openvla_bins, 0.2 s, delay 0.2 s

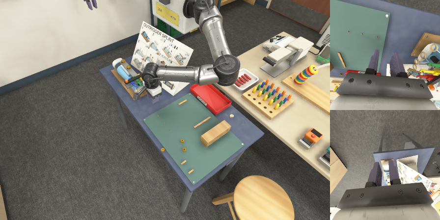R -442 -634 1205, 1 60 80, 77 -52 38, 20. L -62 -64 1033, 1 59 80, -58 -65 49, 30. Base. Camera 927, -1 -60 -80

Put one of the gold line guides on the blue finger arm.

128 128 128 128 128 128 55 134 162 119 128 128 128 81 128 128 128
